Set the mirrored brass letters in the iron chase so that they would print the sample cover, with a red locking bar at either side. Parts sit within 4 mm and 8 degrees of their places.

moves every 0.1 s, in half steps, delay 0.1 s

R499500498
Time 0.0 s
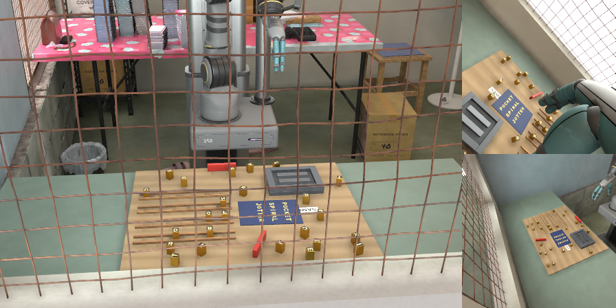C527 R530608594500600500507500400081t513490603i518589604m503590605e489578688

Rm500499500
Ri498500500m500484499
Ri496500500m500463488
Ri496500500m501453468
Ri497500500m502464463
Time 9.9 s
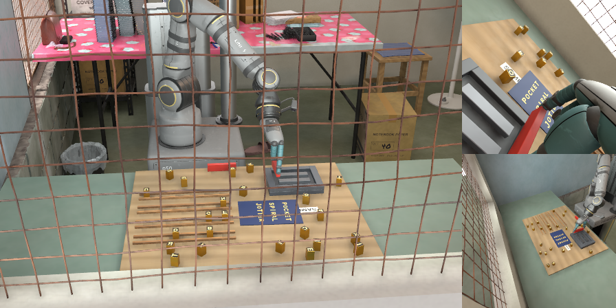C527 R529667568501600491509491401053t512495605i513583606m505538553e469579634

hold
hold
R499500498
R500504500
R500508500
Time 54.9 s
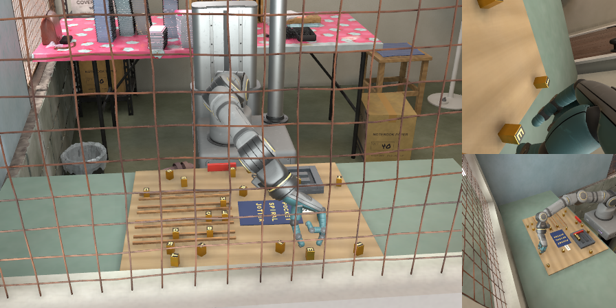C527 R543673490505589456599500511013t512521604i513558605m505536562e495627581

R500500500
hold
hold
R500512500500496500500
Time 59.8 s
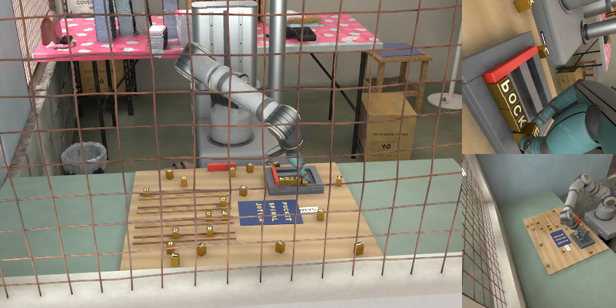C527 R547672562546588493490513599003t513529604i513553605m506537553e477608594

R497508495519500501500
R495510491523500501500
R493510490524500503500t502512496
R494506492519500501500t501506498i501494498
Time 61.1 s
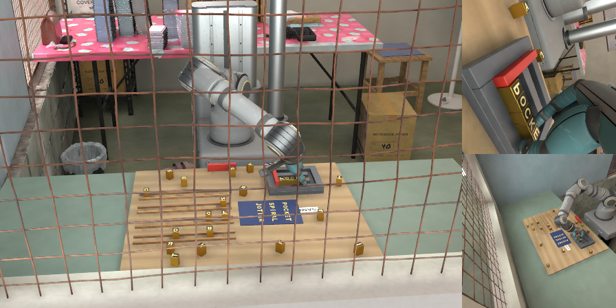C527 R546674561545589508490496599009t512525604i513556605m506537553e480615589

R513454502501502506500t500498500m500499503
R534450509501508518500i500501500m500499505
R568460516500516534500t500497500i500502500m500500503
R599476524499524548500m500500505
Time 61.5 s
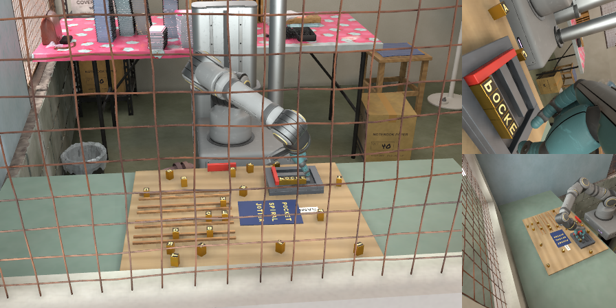C527 R549667561539592507493495600010t513523604i513556605m506536556e482612589

R612498526497526554500
R605518526495524550500m500500504
R581532520496520539500
R558540514496514527500m500500502
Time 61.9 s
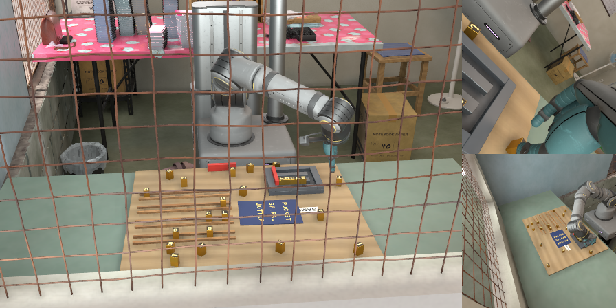C527 R566667566510599502509497600013t513521604i513557605m506536561e501610588

R533534507498508517500
R514522504
R503508501
hold
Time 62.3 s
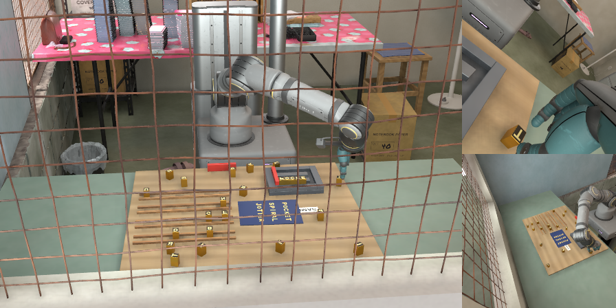C527 R572673567499600500514500599013t513521604i513557605m506536562e510614587

hold
R493512499499504498500
R487522500500506500500t500501500i500498500
R487524500t500503500i500496499
R491514500500502500500t500501500i500498500
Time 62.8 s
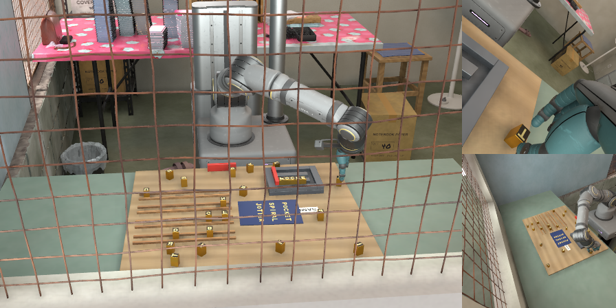C527 R571675567500600500516500599013t512521604i513557605m506536562e509614587

R497506499t500503500i500496500
R497502499t500503500
Ri500496500
Rt500503500i500495500
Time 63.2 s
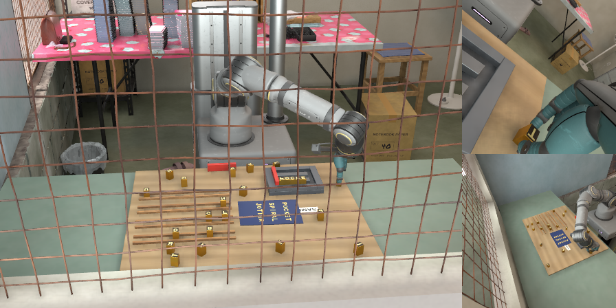C527 R571677567500600500517500599008t513525604i513553605m506536562e508614587

Rt500499500i500498500
Rt501504499i501496498
R500498500t501509497i502491496m500500498
R500492500t501513496i502488496m500500497
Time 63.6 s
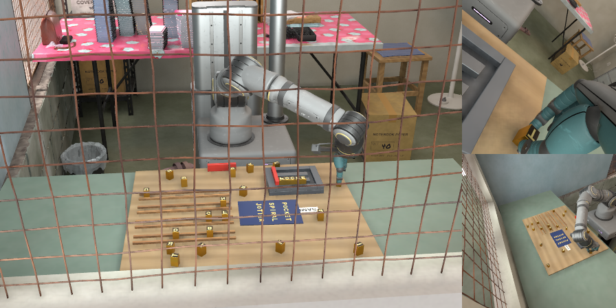C527 R570677567500600500517500599006t513525604i513551605m506536562e508614587

R500468500
R493446499499498498500m500500497
R469436494493490499500m500500497
R443442487487480500500i502489496
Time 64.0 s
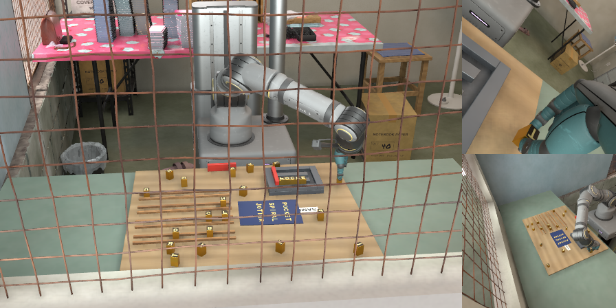C527 R571673567500600500517500599004t513526604i513550605m506536559e508612588

R418462483480470501500m500500497
R407484479478466501500
R418502483480470501500e452468521
R439508487485478501500m500500498e465480514
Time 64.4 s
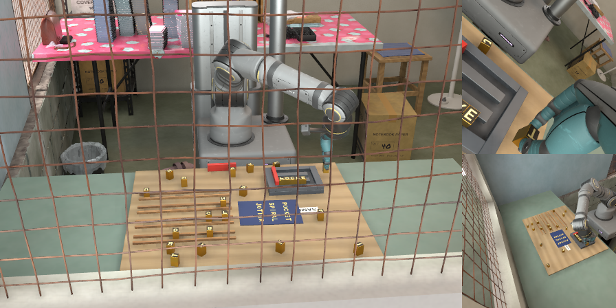C527 R559665564501599490502510599004t513526604i514550605m506537555e501605592

R467508493492488502500
R485504497496494502500
Rt502512497m500501499
R500498500
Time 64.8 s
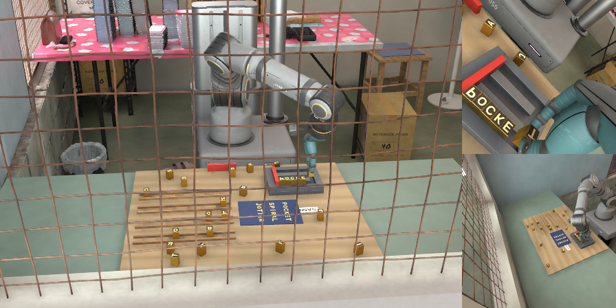C527 R551667562501599483492517598004t513526604i514550605m506537554e496602594

hold
hold
R498504501501502497500
R498508501
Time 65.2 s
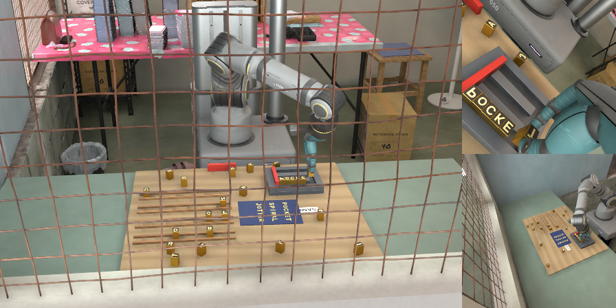C527 R551667562501599483491517598005t513526604i514550605m506538553e497602594

R498512501503504496500
R500512500503504496500
R499514498503504496500
R499512498
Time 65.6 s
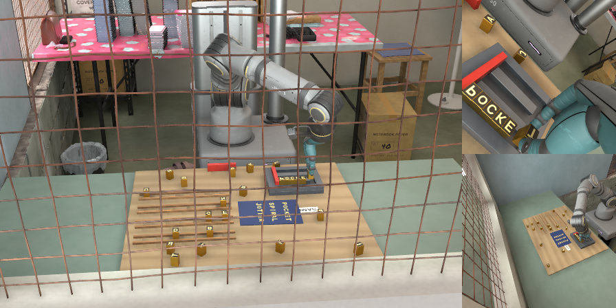C527 R551669562503599484494516598005t513526604i514550605m506538553e496603593

R498514501
R498512501
R497510504
R497506504
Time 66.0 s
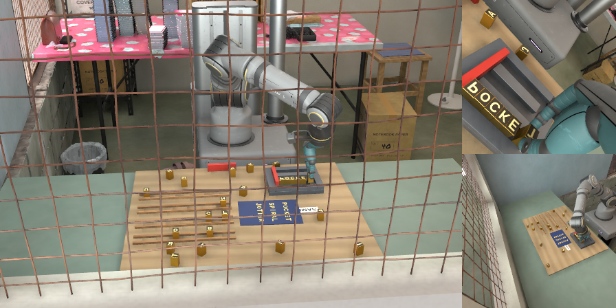C527 R551671563503599485494516599005t513526604i514550605m506538553e495603593

R498506505502500499500
R498506501509500500500
R495508496519500501500
R495508491523500501500
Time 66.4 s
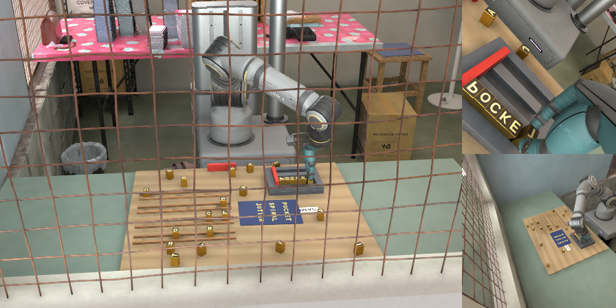C527 R551672563504599487494513599005t513526604i514550605m506538553e495604592

R493508490524500503500
R494506492519500501500t501506498i501495498
R495502496t500499500i500499500
R496498497504500500500i500501500
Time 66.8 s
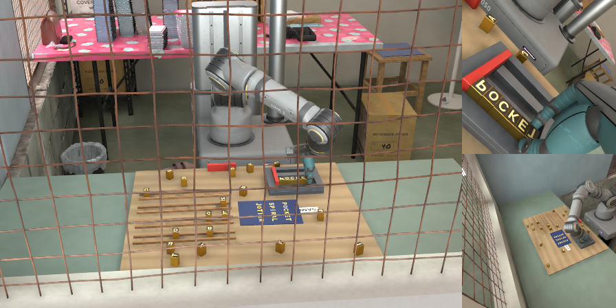C527 R550674562502600501494499600005t513526604i514551605m506538553e497610588

R497498499t500498500i500501500
Rt500498500i500502500
hold
hold
